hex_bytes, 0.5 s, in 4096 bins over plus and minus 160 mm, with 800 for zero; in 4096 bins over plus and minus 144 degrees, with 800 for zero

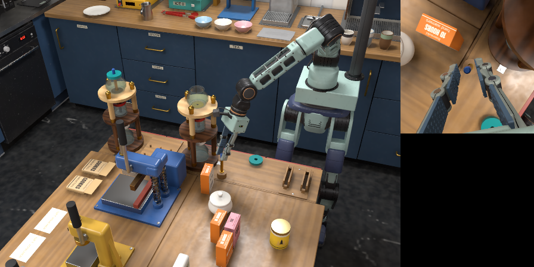R 57 1049 1264, -31 94 -14, -41 0 91, 30. Base. Camera 1172, -2 60 80, 100 3 0

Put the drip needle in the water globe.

7EE8028297FF7FF801FFF800800800
